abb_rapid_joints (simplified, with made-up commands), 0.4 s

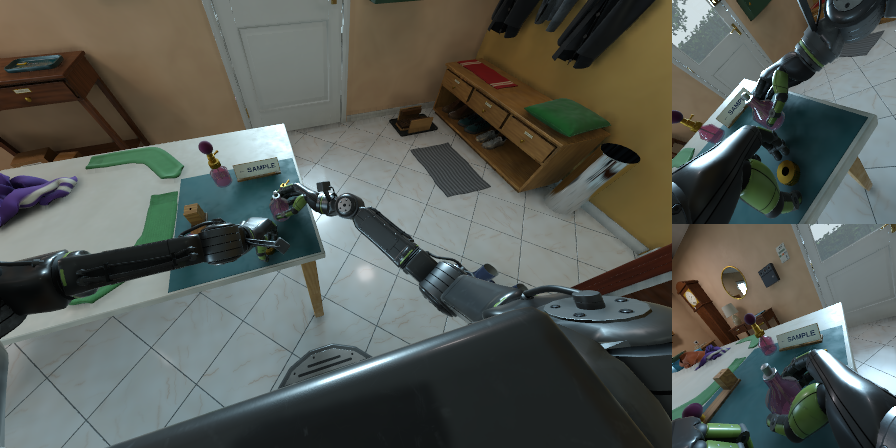R joints 26 15 -33 78 75 -31 20, 561 24 42, 0 92 -40, 100 3 7, 45, tips 15 15 124, 20 75 125, 4 77 125, -12 76 121, -28 71 109. L joints 72 37 -101 114 31 -62 74, 449 69 15, 1 1 -100, -94 35 -1, 51, tips 15 -14 124, 24 -80 125, 6 -80 125, -10 -40 67, -22 -39 60. Torso joints 412. Base. Camera 92 -20 569, 56 -16 -81, -28 -96 0
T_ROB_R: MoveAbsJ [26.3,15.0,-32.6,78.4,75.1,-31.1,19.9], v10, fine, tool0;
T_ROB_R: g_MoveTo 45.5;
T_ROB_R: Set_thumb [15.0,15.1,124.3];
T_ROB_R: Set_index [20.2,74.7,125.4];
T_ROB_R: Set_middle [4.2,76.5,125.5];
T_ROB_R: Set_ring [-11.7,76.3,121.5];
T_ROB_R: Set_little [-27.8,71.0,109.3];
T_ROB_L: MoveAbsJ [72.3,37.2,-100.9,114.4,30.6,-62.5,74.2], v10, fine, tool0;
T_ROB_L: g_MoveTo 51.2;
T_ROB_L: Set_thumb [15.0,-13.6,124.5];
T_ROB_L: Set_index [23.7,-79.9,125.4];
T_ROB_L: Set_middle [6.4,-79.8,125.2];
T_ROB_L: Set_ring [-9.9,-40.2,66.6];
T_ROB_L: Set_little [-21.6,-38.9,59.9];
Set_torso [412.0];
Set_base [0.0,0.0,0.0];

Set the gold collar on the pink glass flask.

T_ROB_R: MoveAbsJ [26.2,14.9,-32.7,78.0,75.1,-31.2,19.9], v10, fine, tool0;
T_ROB_R: g_MoveTo 30.5;
T_ROB_R: Set_thumb [17.1,57.3,111.2];
T_ROB_R: Set_index [19.4,51.7,119.3];
T_ROB_R: Set_middle [4.9,60.8,121.3];
T_ROB_R: Set_ring [-11.5,71.2,120.3];
T_ROB_R: Set_little [-27.7,70.8,109.3];
T_ROB_L: MoveAbsJ [72.4,37.2,-100.9,114.4,30.7,-62.5,74.1], v10, fine, tool0;
T_ROB_L: g_MoveTo 31.8;
T_ROB_L: Set_thumb [15.1,-22.3,123.6];
T_ROB_L: Set_index [23.8,-72.6,124.5];
T_ROB_L: Set_middle [6.3,-72.4,124.3];
T_ROB_L: Set_ring [-9.9,-40.2,65.6];
T_ROB_L: Set_little [-21.4,-38.9,59.9];
Set_base [0.1,0.1,0.0];
